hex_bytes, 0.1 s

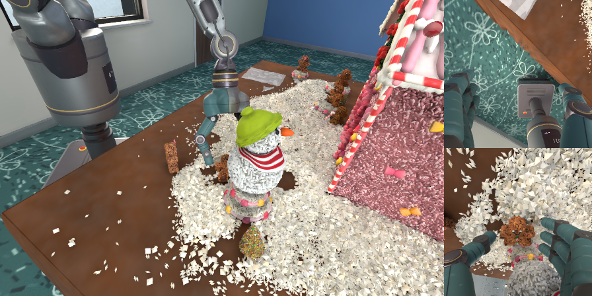R 52 485 564, 10 94 -34, 98 -5 17, 111, tips 0 -70 232, 37 69 235, 0 69 235, -37 68 234. L -69 223 1473, 0 100 0, 17 0 -98, 202, tips 0 120 232, 37 -117 234, 0 -117 234, -37 -117 234. Camera 1307, 4 62 78, 100 -6 0

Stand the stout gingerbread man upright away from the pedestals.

8007FC8528087FF809726800800800800800800800800800800800800804806801800800801000800800800800800800800800800800800800
